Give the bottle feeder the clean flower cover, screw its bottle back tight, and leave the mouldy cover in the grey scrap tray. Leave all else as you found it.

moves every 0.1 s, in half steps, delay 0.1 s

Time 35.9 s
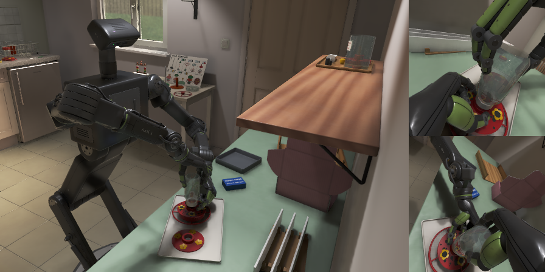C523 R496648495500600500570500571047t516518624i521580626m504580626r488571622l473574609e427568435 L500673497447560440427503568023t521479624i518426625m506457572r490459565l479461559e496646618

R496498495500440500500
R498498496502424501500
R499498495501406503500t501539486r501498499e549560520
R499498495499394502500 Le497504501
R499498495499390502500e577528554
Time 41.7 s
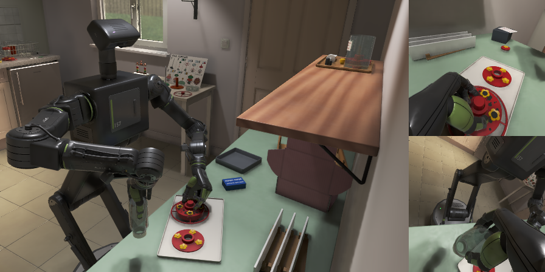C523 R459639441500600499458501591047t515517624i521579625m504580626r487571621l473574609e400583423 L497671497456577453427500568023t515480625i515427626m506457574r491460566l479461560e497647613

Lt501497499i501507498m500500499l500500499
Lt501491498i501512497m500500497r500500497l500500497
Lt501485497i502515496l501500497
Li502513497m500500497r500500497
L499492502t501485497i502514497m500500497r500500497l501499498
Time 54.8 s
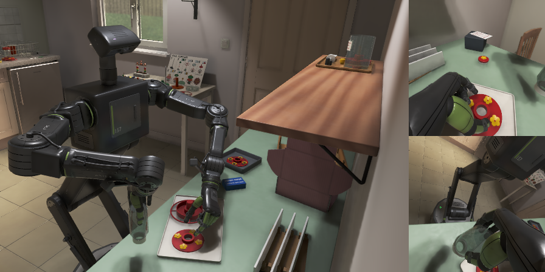C523 R459645441500600499458501591047t515517624i521579626m505580626r488572622l473574609e400588423 L499667460444577468451500587036t515488624i515418626m506457574r490460566l479461560e518611571

L483540497
L485544498
L495534501
L498518503
L498504503500500500500
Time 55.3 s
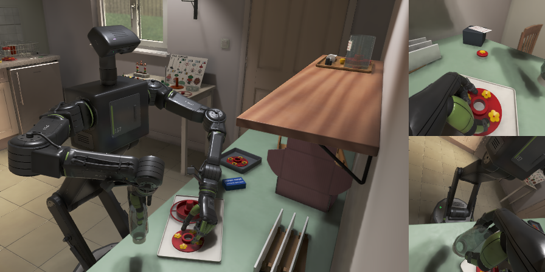C523 R459645441500600499458501591047t515517624i521579626m505580626r488572622l473574609e400588423 L497677460444577468451500587036t515488624i515418626m506457574r490460566l479461560e516617569

Rt503540486m500482495
hold
hold
hold
Lt500488500i500512500
hold
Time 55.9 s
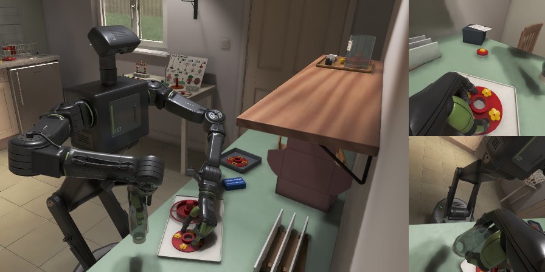C523 R459645441500600499458501591047t516517624i521579626m504580626r488572622l473574609e400588423 L497677460444577468451500587033t515487624i515420626m506457574r490460566l479461560e516617569

Lt500489500i500512500
Lt500498499i500504499
Lt500494499i501508498m500500497r500499498l500500498
Lt500495499i501506498r500500497
L499488502500498500500t500493499i500506499m500500497l501500497
L499474502500496500500m500500497r500500497
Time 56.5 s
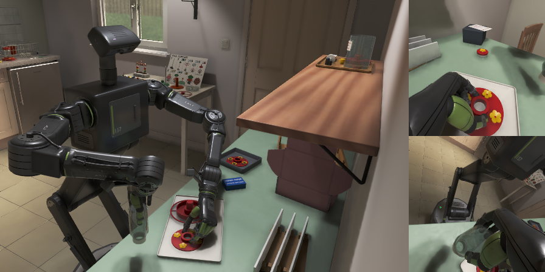C523 R459645441500600499458501591047t516517624i521579626m504580626r488572622l473574609e400588423 L497676460444577468451500587023t515480624i515428625m506457572r490460563l479461558e516616569

L499452506500494500500m500500497r500500497l500500498
L498432515500490500500i501506499m500500497r500500497l500500498
L499430537500488500500
L496452568500486500500m500500497r500499498l500499498
L496476591500486500500i501507499
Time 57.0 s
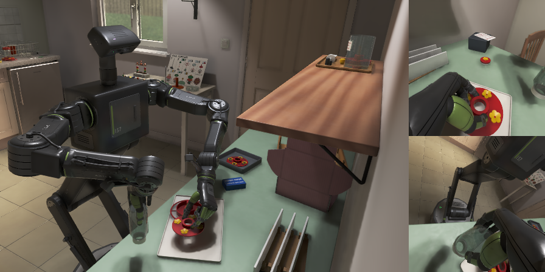C523 R459645441500600499458501591047t516517624i521579626m504580626r488572622l473574609e400588423 L497663467448577464442500582022t515480624i515428625m506457567r490460560l479460555e521606578

L498490599499486502500t501491499i501509499m500499497r500499498l500499498
L498498599499486502500t501490498i501510498l500499498
L497500598500488500500t501488498i501511498m500499498r499499498
L497500587500490500500t501487498i502513497m500499498l500499498
L499500567500492500500t501486497i502514497
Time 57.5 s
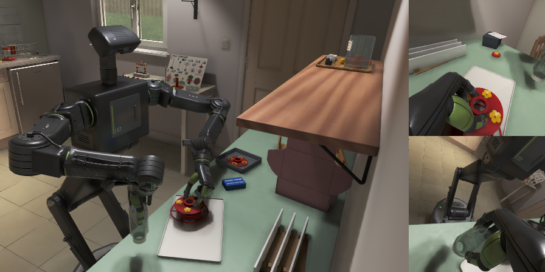C523 R459645442500600499458501591047t516517624i521579626m504580626r488572622l473574609e400588423 L497662492453577457433500574022t515479624i515428625m506455564r490458557l478459552e521613605

L498500541r500499499
L499498518t501490498i501509498
Lt500495499i500506499
Lm500500501l500500501
Lr500500501
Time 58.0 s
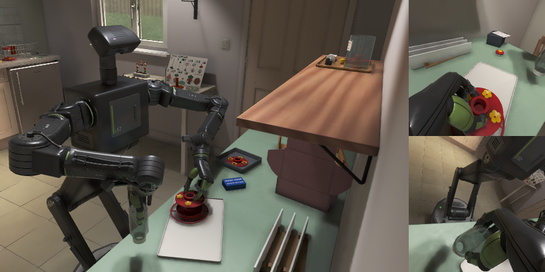C523 R459645441500600499458501591047t516517624i521579626m504580626r488572622l473574609e400588423 L497662497454577456431500573023t515480624i515428625m506455563r490458556l478458551e520613610

Lt501493499m500501502
hold
L499504502
L500508500e500500496
L500510500e501498494
L500508500
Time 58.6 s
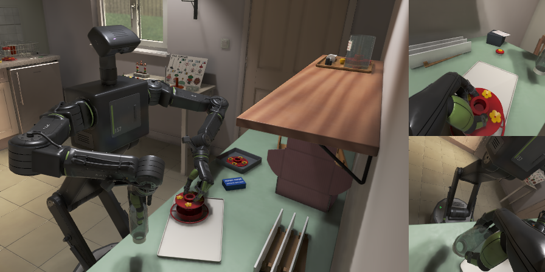C523 R459645441500600499458501591047t516517624i521579626m504580626r488572622l473574609e400588423 L497664497454577456431500573023t515480624i515428625m506456565r490458557l478458552e520613609

L499510502500498500500
L499508502
L499510502
L499510502
L501510503
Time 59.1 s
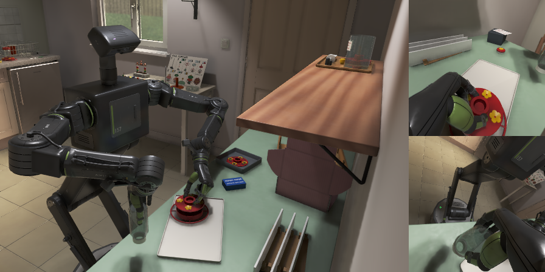C523 R459645441500600499458501591047t516517624i521579626m504580626r488572622l473574609e400588423 L497667497454577456431500572023t515480624i515428625m506456565r490458557l478458552e520615609

L501510503
L498510503
L496510502
L499508502
L499508502
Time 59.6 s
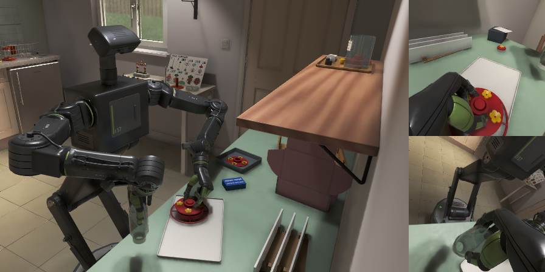C523 R459645441500600499458501591047t516517624i521579626m504580626r488572622l473574609e400588423 L497670497454577456431500572023t515480624i515428625m506456565r490458557l478458552e519618609

L499510502
L499510502
L499508502
L498510503
L499498502500500500500t499492499i501507499l501501501
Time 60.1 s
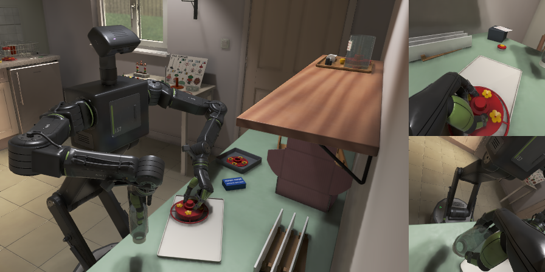C523 R459644442500600499458501591047t516517624i521579626m504580626r488572622l473574609e400588423 L497672497454577455431501572023t516480624i515428625m506456565r490458557l478458552e519619609

Lt499490498i501509498m500500499l501500500
Lr500499499
Li501510498m500499498l500499499
hold
hold
R501496505500498500500 Lt500491499i501509499
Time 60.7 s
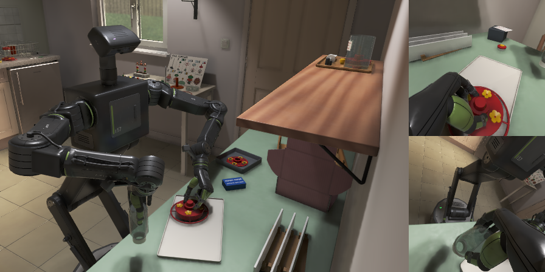C523 R459645441500600499458501591047t516517624i521579626m504580626r488572622l473574609e400588423 L497672497454577456431500572023t515479624i515428625m506455563r490457557l478458551e519619609

R510496518500492500500 Lt500496499i501504499
R521496534500482500500 L498496503t500501500i500499500
R532494552500472500500 Lt500502500i500498500
R542492563500468500500 L501496503t500504500i500496500
R545490569500464500500e577488523 L501494503t500508500i500491500m500501503r500501502l500501502
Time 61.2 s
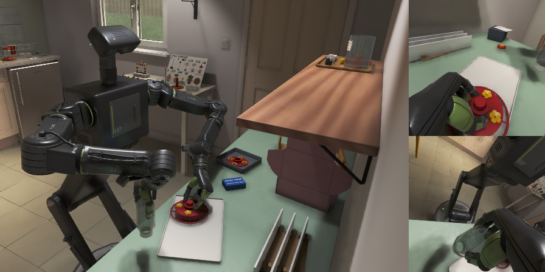C523 R465644449500600500444500583047t516517624i521579626m504580626r488572622l473574609e407588424 L497672497454577456431500572026t515481624i515426625m506455563r490457557l478458551e519619609

R543492568500464500500 L501492503499500502500t500507500i500492500m500502507r500502504l500501503
R543492568500464500500 L500496504497500505500t500504500i500495500m500502507r500500504l501502505
R544492566500464500500 L499500506492500509500m500500507r500500504l500501503
R544492566500464500500e575494543 L499500509486502515500m500500505r500500504l500500503
R544492566501464498500e576494548 L503500511482502517500r500501502l500500502
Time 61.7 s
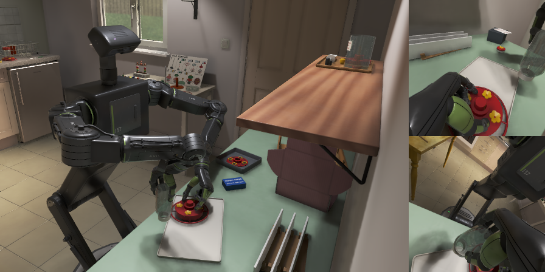C523 R478642469500600500418500557047t516517624i521579626m504580626r488572622l473574609e432586435 L497671497449571452431500573036t515488624i515418625m506457572r490458562l478460556e518619612

R543492568501464498500e571494552 L501500510485500517500m500500502r500500502
R541492567500464500500 L500500507490500513500r500500502l500500501
R542492565498464499500e568492565 L496504502494500506500
R543494564501466498500e564480572 L497508501r500501501l501500501
R537502558501468498500e558486570 L497512501r500501501
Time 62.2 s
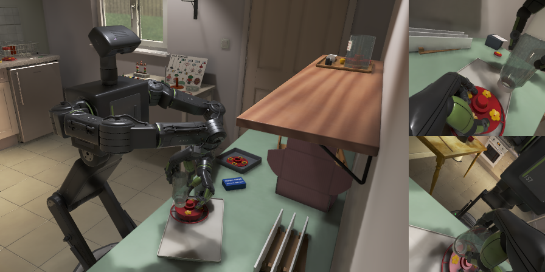C523 R490641487500600500404500527047t516517624i521579626m504580626r488572622l473574609e450583452 L497672499443562446431500573036t515488624i515418625m506457574r490459565l478460558e517622615

R531510549500470500500 L497516501
R520512536500478500500 L496522500r500501501l500501501
R513512522500486500500 L496530500
R506508506501492498500 Lt496500501i498500500
Lt493500500i497499500
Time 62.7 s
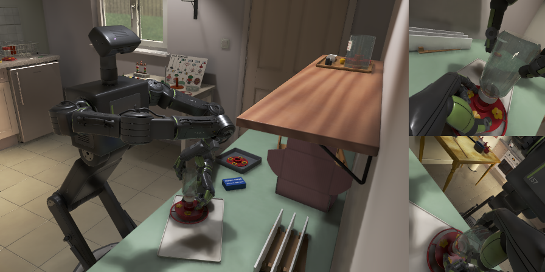C523 R495644496500600500400500509047t516517624i521579626m504580626r488572622l473574609e457585462 L498673499443560444432502573036t521488624i518419625m506457574r490460566l478461559e516624615

R498498496 L495526501t491500500i495499500
Lt490500500
R498498499 Lt489500500i495499500
R498502496t502540486r500499499 Lt488500500
R499508495 Lt487500500i495499500
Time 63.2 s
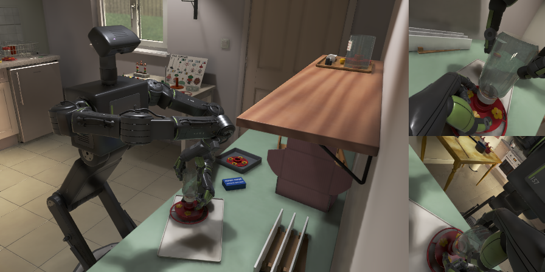C523 R495644496500600500400500509047t516517624i521579626m504580626r488572622l473574609e457585462 L498673498443560444432502573035t520488625i517418626m506457574r490460566l478461559e516624615

R499508495r500498499 Lt486500499
R499506495r500495499 Lt486500499i494499500
R499506497 Lt485500498
R498506499 Lt485500498i494499499
R498504499r500499500 Lt484500498i494499499
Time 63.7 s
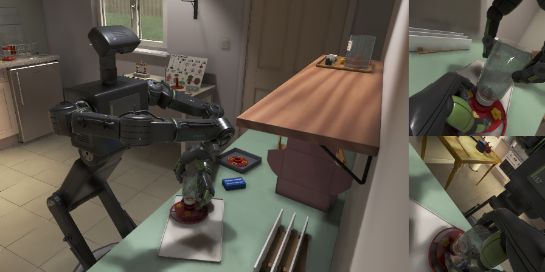C523 R495646495500600500400500509047t516517624i521579625m504580625r487570621l473574609e457586462 L497673498442560444432503573036t518488624i516418626m506457574r490460566l478461559e516624615

R498504499
R498504499
Lt484500499
R499500497
Lt483500498
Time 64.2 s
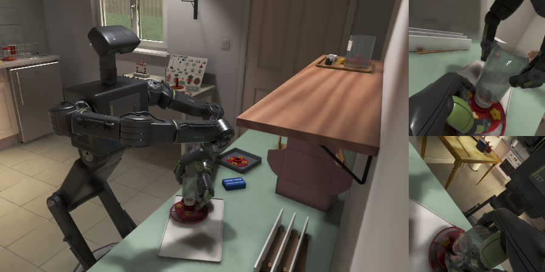C523 R495647495500600500400500509047t516517624i521579625m504580626r487571622l473574609e457587462 L497672498442559444432502573036t517488625i514418625m506457574r490460566l478461559e516624615

Lt483500498
Li496500500
Lt483500498
Lt482500498
R499500497
R498500496
hold
Lt482500497
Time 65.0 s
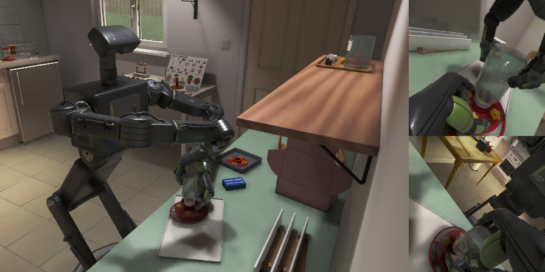C523 R495648495500600500400500509047t515517624i521579625m504579625r487571622l473574609e457587462 L497672498442559444432502573036t517488624i514418626m506457574r490460566l478461559e516624615

Lt481500497i497500499
hold
R498500496500512500500
R497502498500534500500e492500486
R496504500500562500500 Li497501500
R496504500500586500500e466502452 Lt482500498
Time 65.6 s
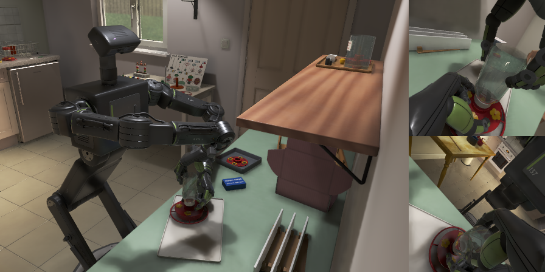C523 R495648495500600500405500533047t515517624i521579625m504580625r487571622l473574609e455587458 L497672498442559444432502573036t516488624i514418625m506457574r490460566l478461559e516623615

R494506499500600500500 Li497501501
R493504500500604500500e438496429 Lt482499499
R495504501500604500500
R495504501500604500500e429490436 Li498500500
R495504504501604498500
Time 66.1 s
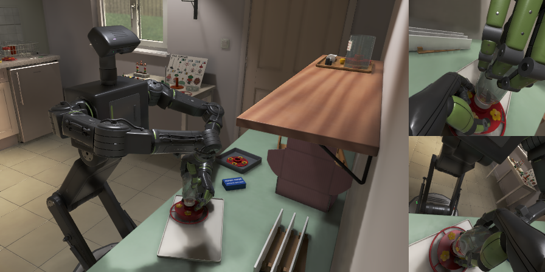C523 R494648496500600499470501595047t514517624i521579625m504579625r487571622l473574609e440586442 L497672498442559444432502573036t516488625i515419626m506457574r490460566l478461559e516623615

R495504504501604498500e426466453 Lt483500498
R495502504503600499500
R497502505503596499500e452434487
R499502506502584501500 Li497499499
R497502505502556501500
